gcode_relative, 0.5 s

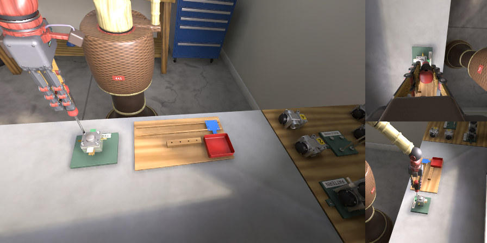R 594 -58 252, -2 -2 -100, -99 -15 2, 31. Camera 952 172 601, -61 17 -77, 12 98 13

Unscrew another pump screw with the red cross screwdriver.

G91 G1 X-0.1 Y2.6 Z0.1 A-0.2 B0.3 C63.9 S21.6
